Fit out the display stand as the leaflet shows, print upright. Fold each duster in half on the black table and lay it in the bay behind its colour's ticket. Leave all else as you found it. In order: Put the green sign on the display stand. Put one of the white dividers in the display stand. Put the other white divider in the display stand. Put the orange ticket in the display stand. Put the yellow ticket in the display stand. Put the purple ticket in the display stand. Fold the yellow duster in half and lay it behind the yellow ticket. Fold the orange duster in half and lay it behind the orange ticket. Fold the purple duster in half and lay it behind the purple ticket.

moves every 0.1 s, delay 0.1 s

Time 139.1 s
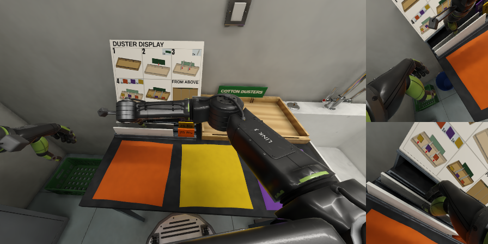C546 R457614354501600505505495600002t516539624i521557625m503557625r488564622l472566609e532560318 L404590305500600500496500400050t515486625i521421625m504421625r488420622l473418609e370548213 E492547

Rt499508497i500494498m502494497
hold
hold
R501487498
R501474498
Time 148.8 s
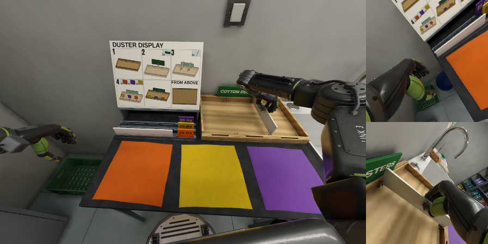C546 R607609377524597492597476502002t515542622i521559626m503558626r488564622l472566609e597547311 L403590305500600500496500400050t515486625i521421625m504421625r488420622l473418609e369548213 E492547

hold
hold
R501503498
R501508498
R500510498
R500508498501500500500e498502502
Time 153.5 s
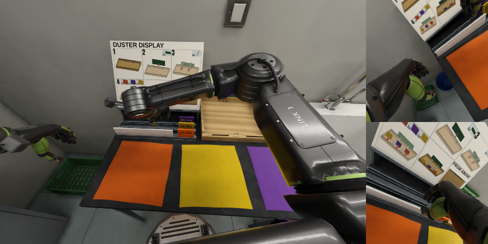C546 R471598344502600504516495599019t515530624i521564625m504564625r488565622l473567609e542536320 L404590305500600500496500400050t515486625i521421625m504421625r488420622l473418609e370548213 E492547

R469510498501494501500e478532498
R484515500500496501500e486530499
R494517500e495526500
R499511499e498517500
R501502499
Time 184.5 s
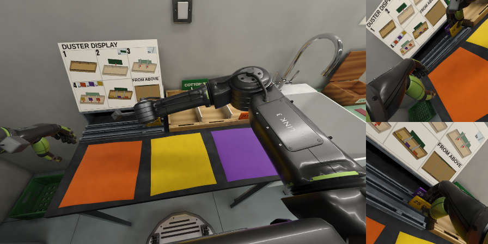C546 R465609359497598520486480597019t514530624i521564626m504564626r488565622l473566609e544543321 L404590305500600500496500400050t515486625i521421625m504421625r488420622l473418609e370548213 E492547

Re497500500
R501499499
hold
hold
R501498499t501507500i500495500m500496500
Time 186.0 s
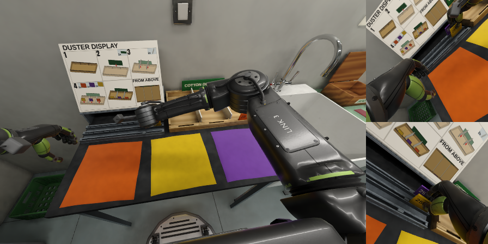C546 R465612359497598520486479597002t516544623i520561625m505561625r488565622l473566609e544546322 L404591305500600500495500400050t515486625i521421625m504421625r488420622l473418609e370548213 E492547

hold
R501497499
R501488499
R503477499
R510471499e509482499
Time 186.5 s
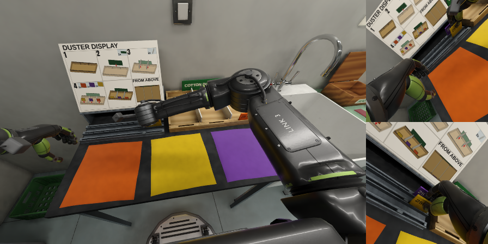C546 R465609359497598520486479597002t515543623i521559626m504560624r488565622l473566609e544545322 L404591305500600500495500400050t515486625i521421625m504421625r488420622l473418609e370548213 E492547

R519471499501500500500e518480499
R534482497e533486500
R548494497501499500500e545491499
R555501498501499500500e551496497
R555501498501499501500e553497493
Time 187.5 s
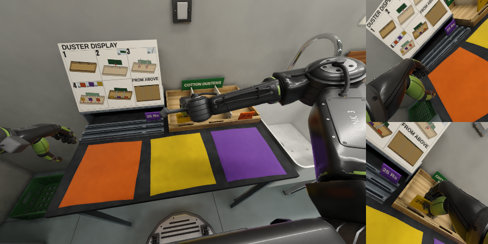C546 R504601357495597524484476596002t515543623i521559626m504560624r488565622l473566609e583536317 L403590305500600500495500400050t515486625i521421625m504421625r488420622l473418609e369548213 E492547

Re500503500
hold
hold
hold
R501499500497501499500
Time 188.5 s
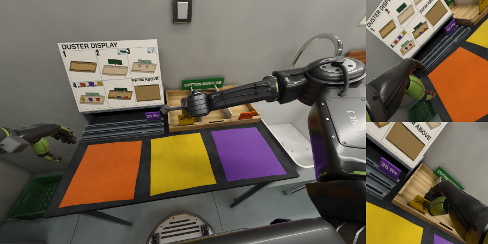C546 R505603357499599515486484598002t515543623i521559626m504560624r488565622l473566609e583536316 L404590305500600500496500400050t515486625i521421625m504421625r488420622l473418609e370548213 E492547

R500505499500500501500
R501503499500500503500
R502502499499500504500
R503502499499500504500
R504502500500500504500
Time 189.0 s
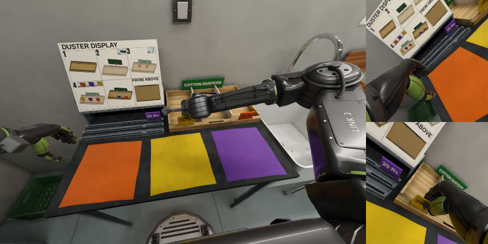C546 R505606357495599514486485598002t515543623i521559626m504560624r488565622l473566609e584538317 L404590305500600500495500400050t515486625i521421625m504421625r488420622l473418609e370548213 E492547

R504502500500500504500
hold
R501500499500500501500
hold
hold
R502503499
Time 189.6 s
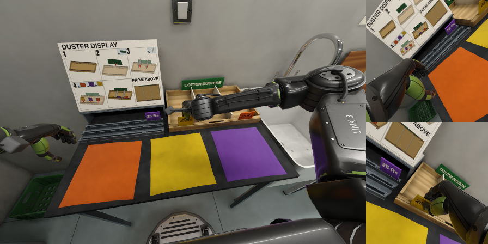C546 R506607358490599514487485598002t515543623i521559626m504560624r488565622l473566609e587540316 L403590305500600500495500400050t515486625i521421625m504421625r488420622l473418609e370548213 E492547

R502508499e499502501
R502510499
R502507500
R502504500
hold
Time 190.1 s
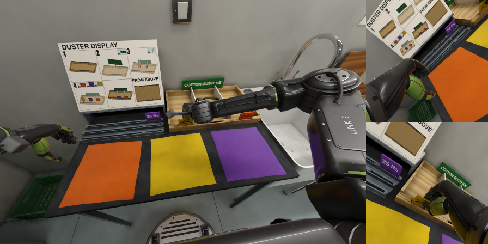C546 R506611358490598514487485598002t515543623i521559626m504560624r488565622l473566609e586542316 L403590305500600500496500400050t515486625i521421625m504421625r488420622l473418609e370548213 E492547

hold
hold
Rt499500500i500500499m500500501
Rt500499500i500499500m500499500
Rt500498500i500502500m500502500r500502500l500502500
R501499499t500496500i500504500m500504499r500505500l500505500
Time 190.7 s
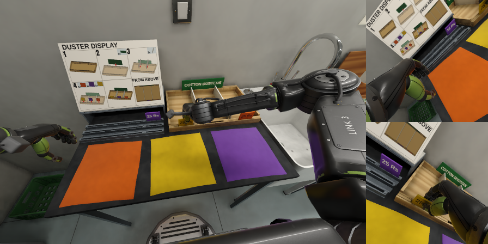C546 R506611358490598514487485598004t515541623i521560626m504560625r488565622l473567609e586542316 L404590305500600500496500400050t515486625i521421625m504421625r488420622l473418609e370548213 E492547

R501489499t500492500i500506500m500507500
R500477499t500491501i500503500m500504501r500499500l499500500
R494469500t500493501m500499501r500496500l500496500e494482499
R484468503501500499500l500496500e485479502
R469477507502500498500t500498500m500498500e468487509
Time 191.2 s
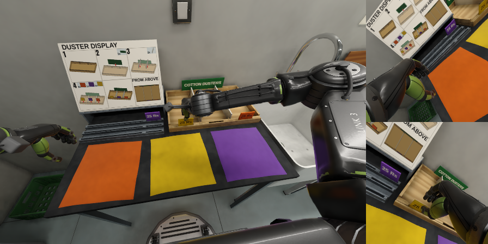C546 R504602358490598514487485598018t515532624i521565626m504564625r488566622l473568609e586538316 L403590305500600500495500400050t515486625i521421625m504421625r488420622l473418609e369548213 E492547

R457488510502500498500i500499499e456493512
R451494512502500498500e447499512
R450495512503500498500e448500508
R450494511503500498500e445503505
R452495511503500498500e448504501
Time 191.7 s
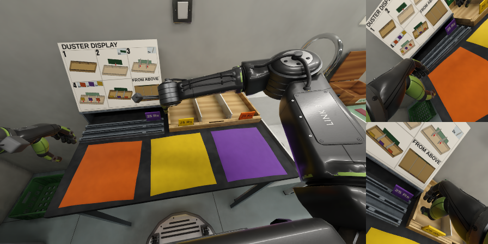C546 R480596364495598518486482597018t515530624i521564625m504563625r488565622l473567609e563534320 L404590305500600500496500400050t515486625i521421625m504421625r488420622l473418609e370547213 E492547

R462501508502500499500e457506499
R473508506
R486514504502500500500
R495515502
R500510500
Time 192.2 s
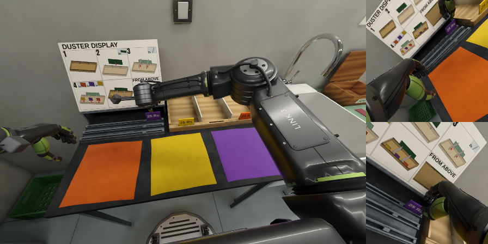C546 R464600369497598520486479597018t515530624i521564625m504563625r488565622l473567609e543538321 L404590305500600500496500400050t515486625i521421625m504421625r488420622l473418609e370548213 E492547

hold
hold
hold
R501508498
R500517497
R499520497
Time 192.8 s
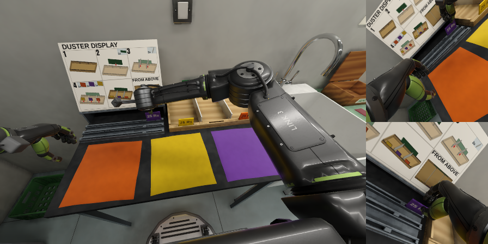C546 R463604369497598521486479597018t515530624i521564625m504563625r488565622l473567609e542541321 L404590305500600500495500400050t515486625i521421625m504421625r488420622l473418609e370548213 E492547

R500517498
R501511498
hold
hold
hold
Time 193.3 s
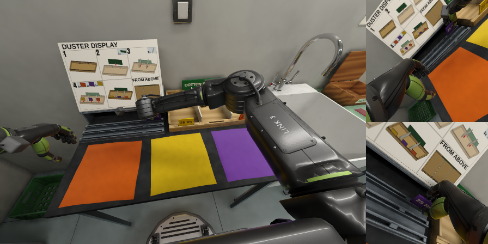C546 R463611368497598521486479597018t515530624i521564625m504563625r488565622l473567609e541545321 L404590305500600500495500400050t515486625i521421625m504421625r488420622l473418609e370548213 E492547

hold
Rt501506500i500496500m500496500
Rt501513499
Rt501512499m500496500
Ri501495500m500495499
Ri501494500m500494499
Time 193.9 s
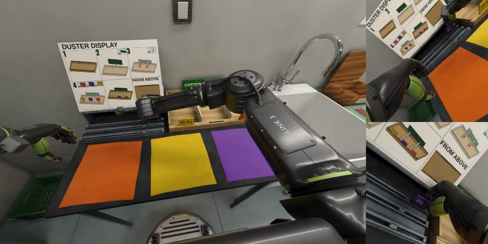C546 R463611368497598521486479597004t516542623i521561625m504561626r488565622l473567609e541545321 L404590305500600500495500400050t515486625i521421625m504421625r488420622l473418609e370548213 E492547

Ri500493500m500493498
Rt500503499i499493498m500493497
Rt500504498i499493497m500494496
Rt499506498i499498498m500495495
Rt499507498i499500499m500496496
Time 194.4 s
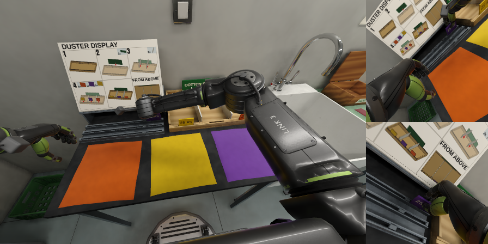C547 R463611368497598521486479597002t516542623i521559626m504559625r488565622l473567609e541545321 L404590305500600500495500400050t515486625i521421625m504421625r488420622l473418609e370548212 E492547

Rt499508497i499500498m500497496
hold
R501497499e497496499
R501487499
R501476499
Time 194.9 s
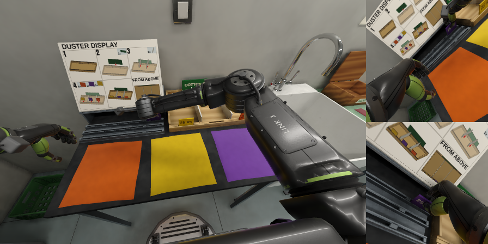C546 R463611368497598521486479597002t515544622i520562624m503561623r488565622l473567609e541545321 L404590305500600500496500400050t515486625i521421625m504421625r488420622l473418609e370547212 E492547

R502465500
R504458500e506476497
R513461499
R524471497
R538485497
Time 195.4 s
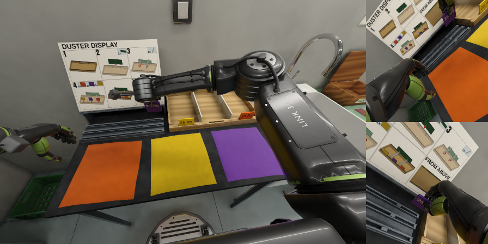C546 R466592368497598521486479597002t515544622i520562625m503560623r488565622l473567609e545534320 L404590305500600500495500400050t515486625i521421625m504421625r488420622l473418609e370548213 E492547

R548495497e545491499
R552499497500499500500e548494497
R552499496501499500500e548496494
R552500495e548498491
R552500496e547501488
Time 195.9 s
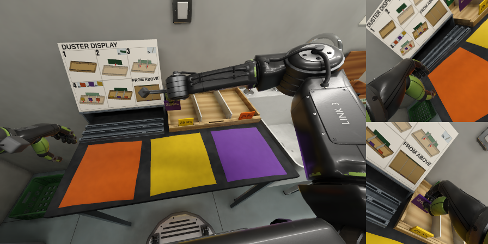C546 R492590366496597522485477596002t515544622i520562625m503560623r488565622l473567609e569530319 L404590305500600500495500400050t515486625i521421625m504421625r488420622l473418609e370548213 E492547

R553500496e549502484
R553500496500499500500e548503480
R552500496501499500500e547504477
R553500497e545505474
R553500496e544507470
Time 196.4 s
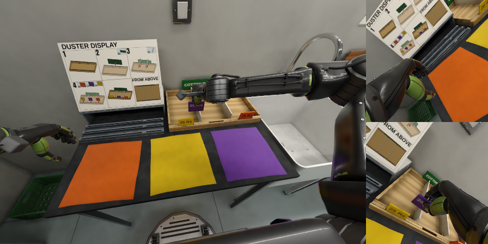C546 R520591364496597523484476596002t515544622i520562625m503560623r488565622l473567609e596532309 L403590305500600500495500400050t515486625i521421625m504421625r488420622l473418609e369548213 E492547

R551500496e541509468
R547503496501500500500e535511469
R539507497
R527514498500499500500
R515519499
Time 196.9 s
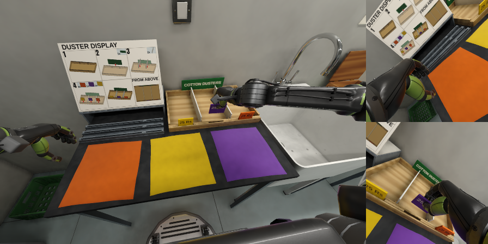C546 R544593363495597524484475596002t515544622i520562625m503560623r488565622l473567609e616537293 L403590305500600500495500400050t515486625i521421625m504421625r488420622l473418609e369548213 E492547

R506521500
R501519500
R500511499
R500504499
R500499499
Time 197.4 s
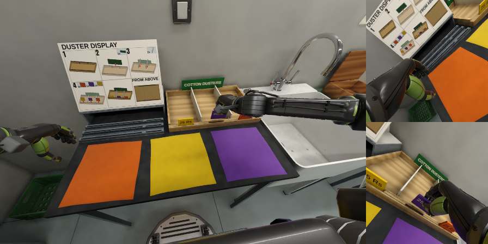C546 R546602363495597524483476596002t515544622i520562625m503560623r488565622l473567609e618542292 L403590305500600500496500400050t515486625i521421625m504421625r488420622l473418609e369548213 E492547

hold
hold
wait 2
R500500500497499499500
R499500500495498498500
R498499500494498498500
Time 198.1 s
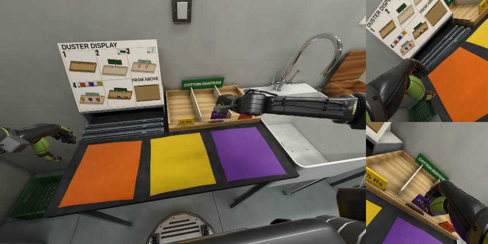C546 R546603363496598521482479596002t515544622i520562625m503560623r488565622l473567609e618542292 L403590305500600500495500400050t515486625i521421625m504421625r488420622l473418609e369548213 E492547

R499499501494498499500
R499499501493497499500e493489505
R499499501493497498500
R498499500494498498500
R498501500494498499500
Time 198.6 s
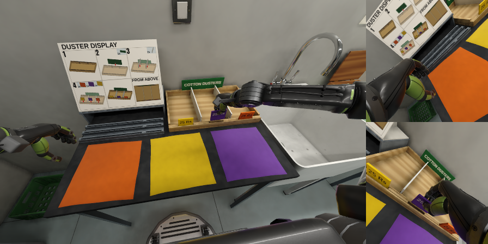C546 R545603363498600509477491597002t515544622i520562625m503560623r488565622l473567609e615537295 L403590305500600500496500400050t515486625i521421625m504421625r488420622l473418609e369548213 E492547

R499502500495498499500
R500504499
R499505499499500500500
R498504499499500501500
R498503499500500502500
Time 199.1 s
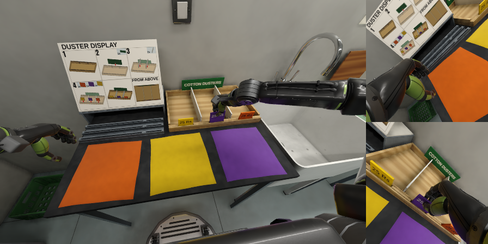C546 R544605363499600502475498597002t515544622i520562625m503560623r488565622l473567609e612536297 L403590305500600500495500400050t515486625i521421625m504421625r488420622l473418609e369548213 E492547

R500502499500500503500
R502502499500500504500
R504502499500500504500
R504502499500500504500
R503502500499500503500
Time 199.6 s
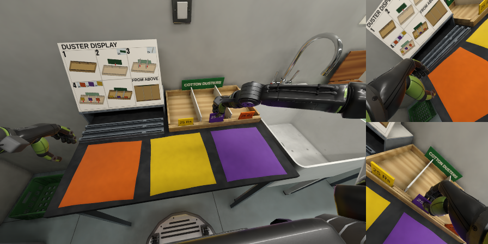C546 R544607363493600502475496597002t515544622i520562625m503560623r488565622l473567609e614538296 L403590305500600500495500400050t515486625i521421625m504421625r488420622l473418609e369548213 E492547

R502501500500500502500
R501499499500500501500
hold
hold
hold
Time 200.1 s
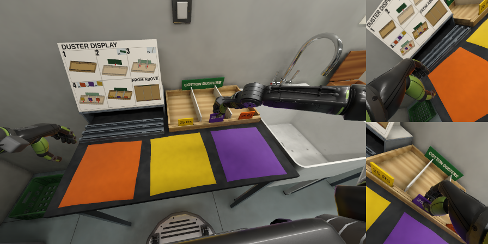C546 R544607363491600501475496597002t515544622i520562625m503560623r488565622l473567609e615539295 L403590305500600500495500400050t515486625i521421625m504421625r488420622l473418609e369548213 E492547

hold
hold
R500499499
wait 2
R500504499
R501508499
R501509499
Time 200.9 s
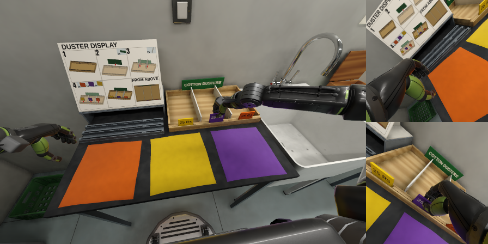C546 R544608363491600501475496597002t515544622i520562625m503560623r488565622l473567609e615539295 L403590305500600500495500400050t515486625i521421625m504421625r488420622l473418609e369548213 E492547

R501508499
R501504499
Rt499499501i501496501m501499503
Rt498498501i502491500m502495502
Rt498498501m502492501
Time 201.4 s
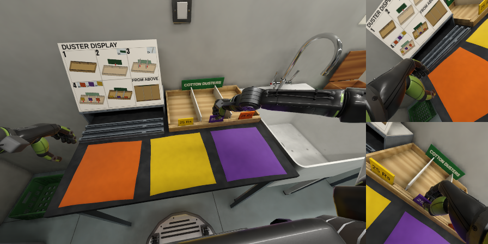C546 R544611363491600502475496597002t515544623i520562625m503560623r488565622l473567609e615541296 L403590305500600500495500400050t515486625i521421625m504421625r488420622l473418609e369548213 E492547

Rt499501500i500495499m501496500
R501502499t500502500i499501500m499501500
Rt501502499i499504500m499505499r500501500l500501500
Rt501500499i499506500m499507499r500504500l500504500
R500499499t500497499i499507500m499507500r500505500l500505500
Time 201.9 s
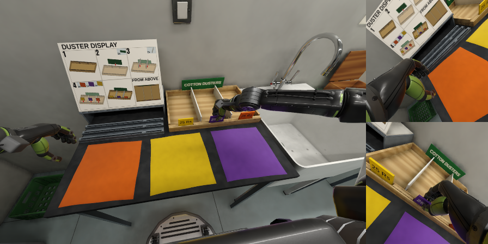C546 R545611363491600501475496597004t514540624i521560626m504558625r488565622l473567609e615541296 L403590305500600500495500400050t515486625i521421625m504421625r488420622l473418609e369548213 E492547

R500491499m500503500r500501500l500501500
R501481499t500493500i500500499r500497500l500496500
R501473499t500493501i500498500r500496500
R501469499m500500501e501486495
R500473499t500497501
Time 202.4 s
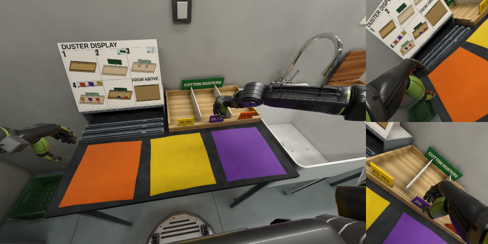C546 R545605363491600501475496597016t515534624i521565625m504564625r488566622l473567609e615539294 L403590305500600500495500400050t515486625i521421625m504421625r488420622l473418609e369548213 E492547

R500481499
R500490499t501499500
hold
hold
R501499499
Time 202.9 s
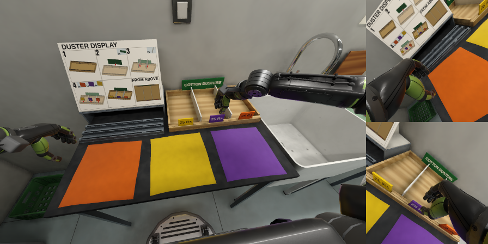C546 R544596363491600501475496597019t515530624i521564626m504564626r488565622l473566609e616535293 L403590305500600500495500400050t515486625i521421625m504421625r488420622l473418609e369548213 E492547

hold
Lt500503500i500496501m500498500r500501500
Lt500511501i501487502m500492501r500515494l501506500
Lt500520500i502481500m501482501r501534477l504527493
Lt500522498i502483498m502478500r502535458l506542472
Lt500515498i502487497m502482499r503520456l505533456
Lr502505472l503513463
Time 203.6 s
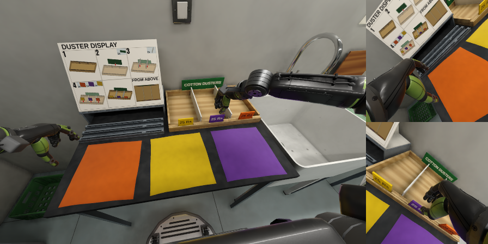C546 R545596363491600501475496597019t515530624i521564626m504564626r488565622l473566609e616535293 L403590305500600500495500400087t515505625i523402626m505403627r489454597l476448600e369548213 E492547

Lr500501488l500500482
Lr500501496l500498494
Lr500501497l501499496
Rt500499500 Lr500500498l501500497
Rt500494501i501507501m500503500r500498499
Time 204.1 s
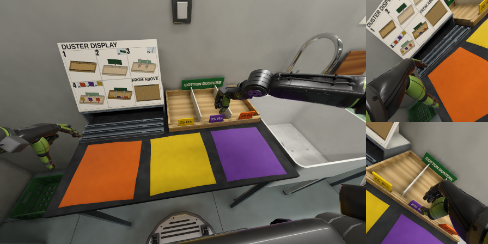C546 R545596363491600501475496597019t515530624i521564626m504564626r488565622l473566609e616535293 L403590305500600500496500400096t515512623i524395624m506394626r490460567l478461561e369548213 E492547

Rt499481502i502521502m500514502r501487491l501495498
Rt500468501i502530501m501529502r502477473l506478485
Rt500466498i502529498m502533500r502478455l507472468
Rt501476496i501521496m502527497r502490458l504481459
Rt500488497r501498477l500495468
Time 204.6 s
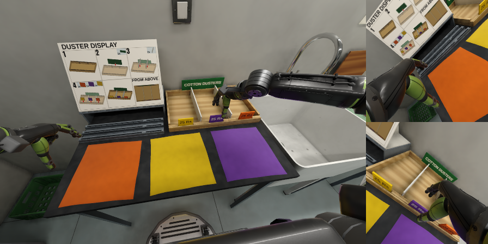C546 R545596363491600501475496597078t515500626i523595627m505592628r490541592l478544593e616535293 L403590305500600500496500400096t515512623i524395624m506394626r490460566l479461560e369548213 E492547

Rr500501491
Rm500502500r500501496l500502495
Rl501501498
B500500501
B497500510
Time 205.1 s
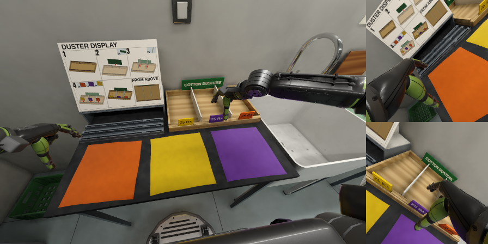C546 R545596363491600501475496597096t515488623i523606624m506607625r490540566l479539561e616535293 L403590305500600500495500400096t515512623i524395624m506394626r490460566l479461560e369548213 E492547

B491501527
B485501544
B482501556
B480501560
B481501557
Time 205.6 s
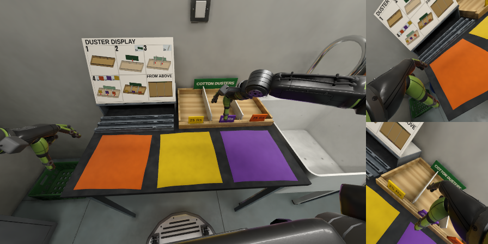C547 R545596362491600501475496597096t515488623i523606624m506607625r490540566l479540560e616535292 L403590305500600500496500400096t515512623i524395624m506394626r490460566l479461560e369547212 E492547

B485501547
B490500533
B496500515
hold
hold
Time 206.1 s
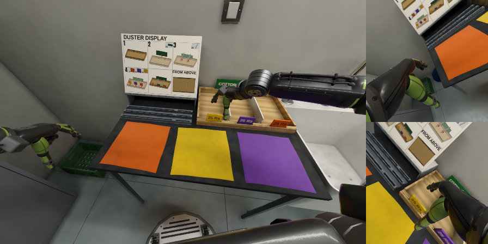C546 R545596363491600501475496597096t515488623i523606624m506607625r490540566l479540560e616535294 L403590306500600501495501400096t515512623i524395624m506394626r490460566l479461560e369548214 E492547

hold
hold
hold
hold
hold
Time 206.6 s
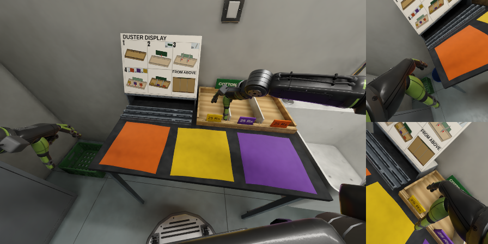C546 R545596363491600501475496597096t515488623i523606624m506607625r490540566l479540560e616535293 L403590305500600500495500400096t515512623i524395624m506394626r490460566l479461560e369548213 E492547

hold
hold
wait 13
R500499495500497499500t500509501i500487501m500490500 L510500501500504500500t500486501i500514501m500509500
R499500491501494498500t500512501i500485501m500488500 L521501504500509501500t500484501i500516501m500512500
R499501487501491498500t500514501i500487500m500488500 L531502508500514501500t500486501i500514501m500511500
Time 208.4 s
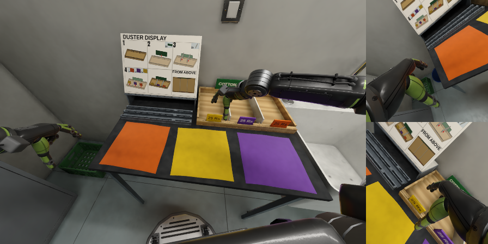C546 R545596362491600501473497596096t515490624i523602625m506604625r490540566l479540560e616535293 L405590306500600500493500400096t515508624i524399625m506396626r490460566l479461560e369548214 E492547

R499501484501489497500t500513500i500489500m500488500 L538503510500517501500t500488500i500512500m500511500
R498501483502488496500t500512500i500489500m500488500 L542504510499519501500t500494500i500511500m500512500
R498501483502487496500t500511500i500495500m500488500 L543504510499519502500t500495500i500504500m500512500
R497501482501487496500t500504500i500496500m500495500 L543503511500519501500t500496500i500503500m500505500
R498501482501487497500t500503500m500496500 L542503510500519501500m500504500
